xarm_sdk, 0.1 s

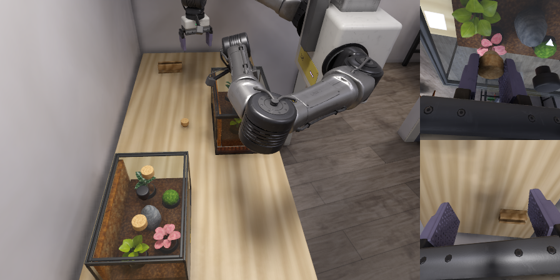R 489 -152 248, 0 0 -100, 94 34 0, 94. L 327 133 200, -24 -1 -97, 0 -100 1, 29. Base. Camera 468 895 739, -2 -72 -70, -100 3 0
right.set_servo_cartesian([489.1, -152.2, 247.6, 180.0, -0.2, 109.6])
right.set_gripper_position(850)
left.set_servo_cartesian([327.0, 133.4, 200.2, 179.7, 13.8, -0.1])
left.set_gripper_position(265)
base.move(0.0, 0.0, 0.0)

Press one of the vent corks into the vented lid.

right.set_servo_cartesian([488.5, -151.8, 247.1, 180.0, -0.2, 109.6])
left.set_servo_cartesian([326.1, 134.4, 198.3, 179.7, 13.9, -0.1])
left.set_gripper_position(401)
base.move(-0.1, 0.0, 0.0)
